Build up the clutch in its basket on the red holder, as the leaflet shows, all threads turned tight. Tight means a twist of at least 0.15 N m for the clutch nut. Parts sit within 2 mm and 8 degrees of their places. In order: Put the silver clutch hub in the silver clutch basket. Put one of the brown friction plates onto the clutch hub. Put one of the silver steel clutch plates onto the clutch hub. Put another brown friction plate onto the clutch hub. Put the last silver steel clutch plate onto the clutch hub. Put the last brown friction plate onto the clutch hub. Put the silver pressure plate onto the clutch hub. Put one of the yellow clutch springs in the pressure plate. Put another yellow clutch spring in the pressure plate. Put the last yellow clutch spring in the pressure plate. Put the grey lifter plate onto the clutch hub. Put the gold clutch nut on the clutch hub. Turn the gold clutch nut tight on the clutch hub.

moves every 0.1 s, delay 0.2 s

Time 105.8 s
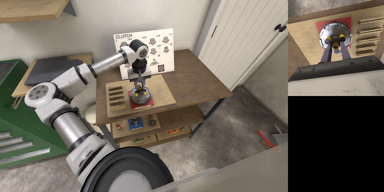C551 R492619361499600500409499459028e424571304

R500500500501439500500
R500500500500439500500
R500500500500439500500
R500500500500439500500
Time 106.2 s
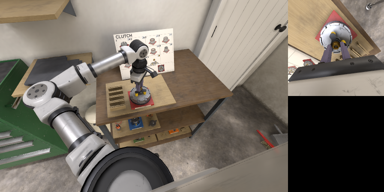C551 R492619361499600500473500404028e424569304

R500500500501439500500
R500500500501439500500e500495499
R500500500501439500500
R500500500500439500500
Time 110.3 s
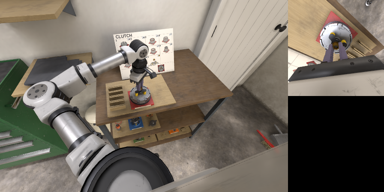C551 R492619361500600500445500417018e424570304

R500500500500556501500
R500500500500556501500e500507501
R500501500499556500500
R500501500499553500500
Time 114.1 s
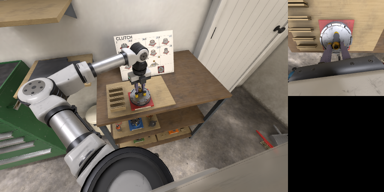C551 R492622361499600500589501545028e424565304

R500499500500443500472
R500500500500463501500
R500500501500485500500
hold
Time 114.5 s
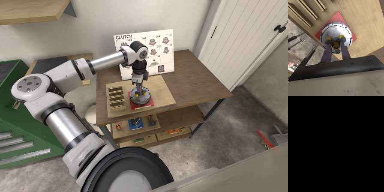C551 R492621361499600500514500599028e424561303

R500500500
hold
hold
hold
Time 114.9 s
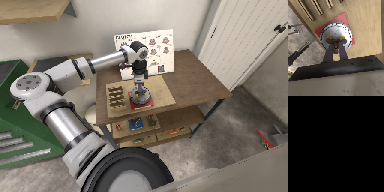C551 R492621361499600499501501600019e425560303

R500500500500523500500
R500500500500545500500e499509501
R500500500500556500500
R500500500500556500500
R500500500500556500500
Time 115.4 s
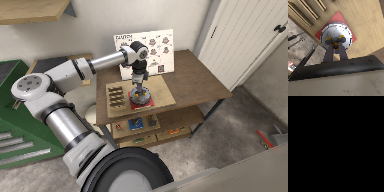C551 R492621361499600500522501598018e424562303

R500500499500556500500
R500500499499556500500e499510501
R500500499499556500500
R500500499499557500500
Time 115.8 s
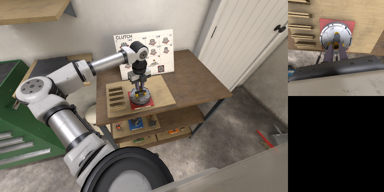C551 R492621361499600500590501544018e424565303

R500500499499557500500
R500500499499556501500
R499500499499556501500
R499500499499556501500
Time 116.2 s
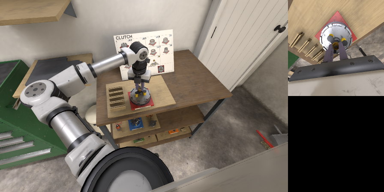C551 R492621361499600500594501465018e424568304

R499500499499556500500e500509501
R499500499499556500500
R499500500499557501500
R499500500499557501500
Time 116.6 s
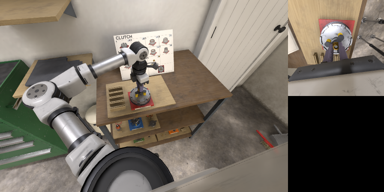C551 R492621361499600500540501408018e424571304

R499500500499556501500
R499500500499556500500
R499500500499556500500e501505501
R499500500499556501500
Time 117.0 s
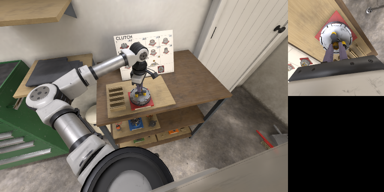C551 R492622361499600500461500408018e424573304

R499500500500556501500
R499500500500556501500
R499500500500557501500
R500500500500557500500
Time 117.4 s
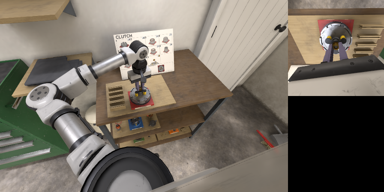C551 R492620361499600500411499455018e424572304

R500500500499553501500
R500500500500534501500
hold
R500500500500502500500
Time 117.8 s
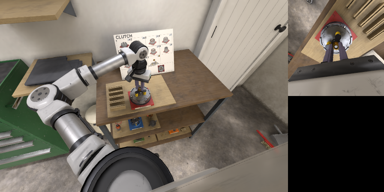C551 R492620361499600500409499542018e424573304

hold
hold
R500500500500500500510
hold
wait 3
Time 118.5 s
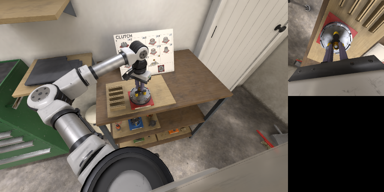C551 R492620361499600500415499552018e424573305

hold
R500500500500496500500
R500500500500476500500e500503501
R500500500500454500500
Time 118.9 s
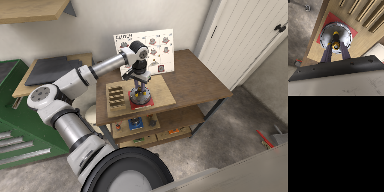C551 R492620361499600500415499552028e424573305

R500501500500442500500
R500501500501439500500
R500500501501439500500
R500500500500439500500
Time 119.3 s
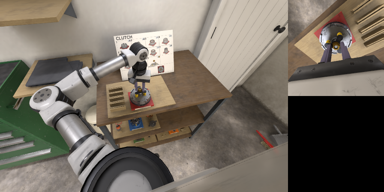C551 R492622361499600500400499500028e424575305

R500500500500439500500
R500500500501439500500
R500500500501439500500e499500499
R500500500500439500500
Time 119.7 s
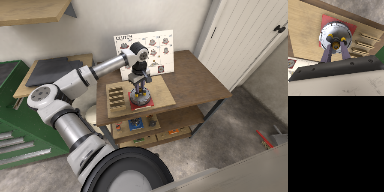C551 R492622361499600500436499423028e424573305

R500500500500439499500
R500500500501439500500
R500500500501439500500
R500499500500439500500
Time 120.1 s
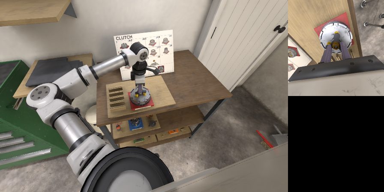C551 R492622361499600500517500402028e424572304

R500499500500439500500
R500500500501439500500
R500500500501439500500
R500500500501439500500
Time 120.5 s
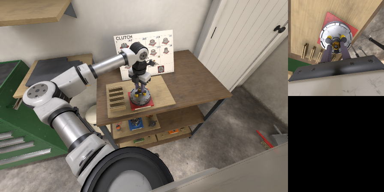C551 R492622361499600499587501450028e424569304

R500500500500440500500e500496499
R500500500500440500500
R500500500500439500500
R500499500501439500500
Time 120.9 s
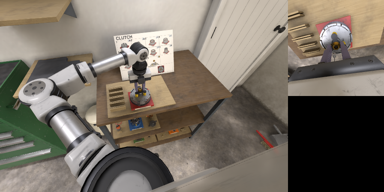C551 R492622361499600500594501534028e424566304

R500500500501439500500e500494499
R500500500500443500472
R500500500500463500500
hold
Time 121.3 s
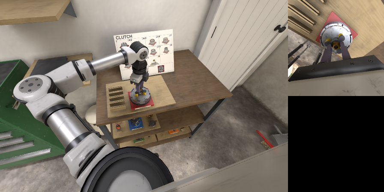C551 R492621361499600500534500594028e424563303

R500500500500498500500
hold
hold
hold
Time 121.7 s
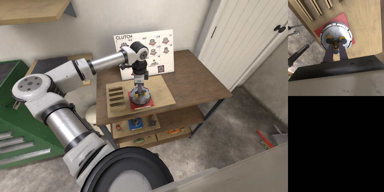C551 R492621361499600500502500600019e424562303

hold
R500500500500522500500
R500500500500545500500
R500500500499556500500
R500500500499556500500e499510501
R500500500499556500500
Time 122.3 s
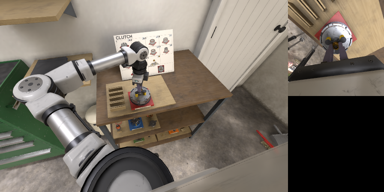C551 R492621361499600500532500595018e424563303

R500501500499556500500
R500501500499556500500
R500501500499556500500
R500501500499556500500
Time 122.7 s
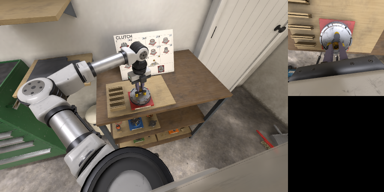C551 R492621361499600500590501543018e424566304

R500501500499556500500
R500501500500556500500e500509501
R500501500500556500500
R499501500499556501500
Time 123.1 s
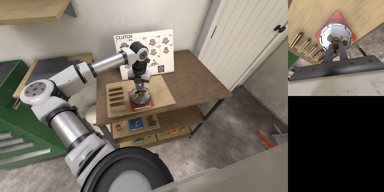C551 R492621361499600500597501474018e424568304

R500501500499557501500
R500501500499557500500
R500501500500556500500
R499501500500556500500e500506500
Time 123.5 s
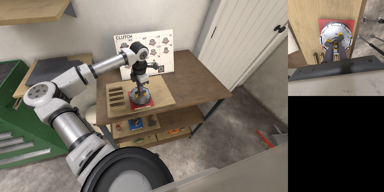C551 R492621361499600500539500408018e424570304

R499501500499556500500
R499501500499556500500
R500501500499556500500
R500501500500556501500
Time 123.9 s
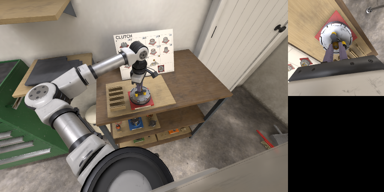C551 R492620361499600500461500408018e424571304

R500501500500556501500
R499501500499556501500e500507501
R499501500499557501500
R500501500499557501500
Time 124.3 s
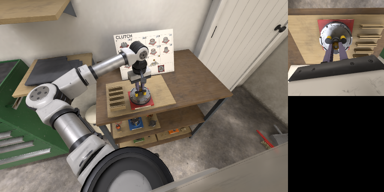C551 R492620361499600500407500464018e424572304

R500501500499553500500
R500501500499534500500
hold
R500501500500502500500
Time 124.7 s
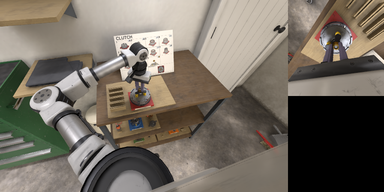C551 R492622361499600500406499533018e424576305

hold
R500501500500500500510
hold
hold
hold
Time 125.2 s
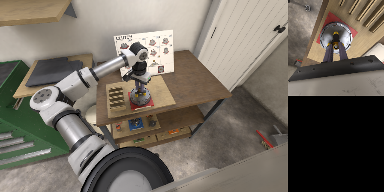C551 R492622361499600500415499552018e424576305

R500500500500495500500
R500499500500475500500
R500499500500453500500
R500500500500442500500
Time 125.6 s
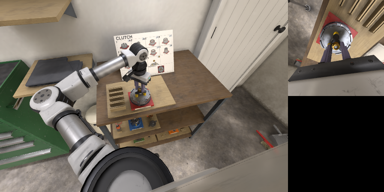C551 R492622361499600500415500552028e424576305

R500500500500440500500e500501500
R500500500501439500500
R500500500501439500500
R500500500500439500500
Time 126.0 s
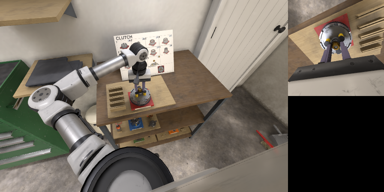C551 R492622361499600500402499479028e424574305

R500500500500439500500
R500500500500439500500
R500500500501439500500
R500500500501439500500e500500500
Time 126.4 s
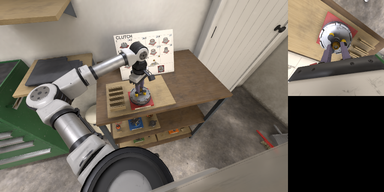C551 R492621361499600500454499411028e424572304

R500500500500439500500
R500500500500439500500
R500500500501439500500
R500500500501439500500
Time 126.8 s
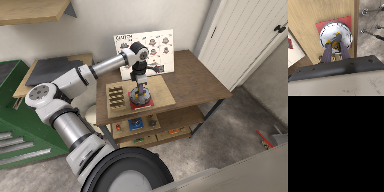C551 R492622361499600500538500408028e424572304

R500500500501439500500
R500500500500440500500
R500500500500440500500
R500500500501439500500
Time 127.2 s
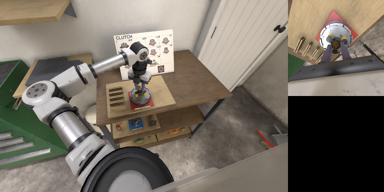C551 R492622361499600500595501470028e424569304

R500500500501439500500e500496499
R500500500501439500500
R500500500500439500500
R500499500500439500500
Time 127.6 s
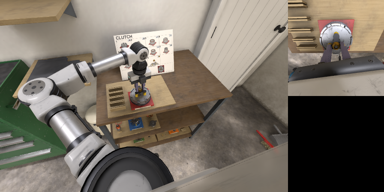C551 R492621361499600500584501554028e424566304

R500500500501443500472
R500500500501463500500
hold
hold
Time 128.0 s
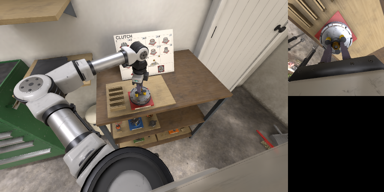C551 R492621361499600500515500599028e424562303

hold
hold
hold
hold
